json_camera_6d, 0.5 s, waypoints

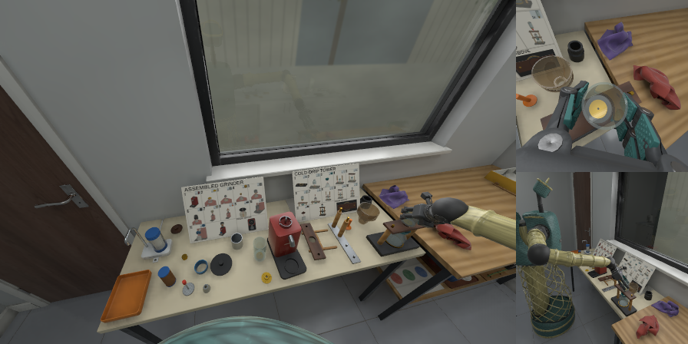R 698 201 776, 28 32 91, 88 28 -37, 55. Base. Camera 840, 0 -80 -60
{"arm": {"position": [0.698, 0.201, 0.776], "rotation": [0.370, -0.907, 0.202, 0.885, 0.278, -0.374], "gripper": 0.055}, "base": [0.000, 0.000, 0.000]}

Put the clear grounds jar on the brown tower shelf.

{"arm": {"position": [0.697, 0.211, 0.784], "rotation": [0.370, -0.907, 0.201, 0.885, 0.278, -0.374], "gripper": 0.048}, "base": [0.000, 0.000, 0.000]}
